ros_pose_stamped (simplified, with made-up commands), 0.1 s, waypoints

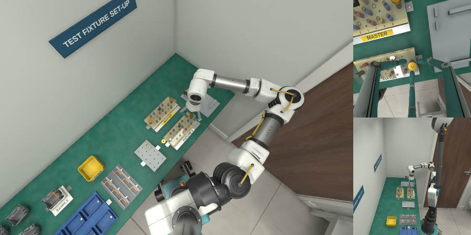R 430 -255 61, 0 0 -100, -32 -95 0, 36, tips 0 -25 200, 22 12 199, -21 12 199. Base. Camera 150 -32 939, 33 -15 -93, -42 -91 0
pose: {position: {x: 0.4304, y: -0.2551, z: 0.0608}, orientation: {x: -0.987, y: 0.162, z: 0.000, w: 0.001}}
gripper: {position: 0.0364}
thumb: {thumb_x: 0.0000, thumb_y: -0.0246, thumb_z: 0.1996}
index: {index_x: 0.0215, index_y: 0.0125, index_z: 0.1993}
middle: {middle_x: -0.0210, middle_y: 0.0124, middle_z: 0.1992}
base: {forward: 0.0000, left: 0.0000, turn_left: 0.000}

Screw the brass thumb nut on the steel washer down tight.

pose: {position: {x: 0.4303, y: -0.2556, z: 0.0605}, orientation: {x: -0.986, y: 0.164, z: 0.000, w: 0.001}}
gripper: {position: 0.0154}
thumb: {thumb_x: 0.0000, thumb_y: -0.0128, thumb_z: 0.1996}
index: {index_x: 0.0116, index_y: 0.0069, index_z: 0.1992}
middle: {middle_x: -0.0116, middle_y: 0.0066, middle_z: 0.1992}
base: {forward: 0.0004, left: 0.0003, turn_left: 0.000}
